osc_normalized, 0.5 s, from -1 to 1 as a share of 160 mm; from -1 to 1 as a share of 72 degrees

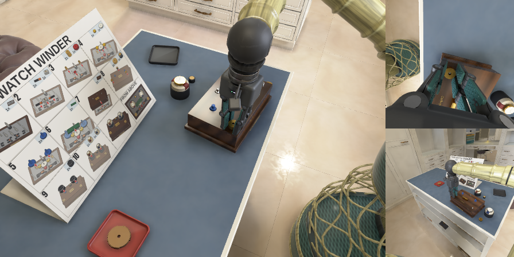R 669 0 86, 0 0 -100, 85 -53 0, 22. Base. Camera 768 518 653, 0 -65 -76, -100 -4 3

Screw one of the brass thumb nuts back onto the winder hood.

[0.000, 0.000, 0.000, 0.010, 0.001, -0.805, 0.84, 0.000, 0.000, 0.000]
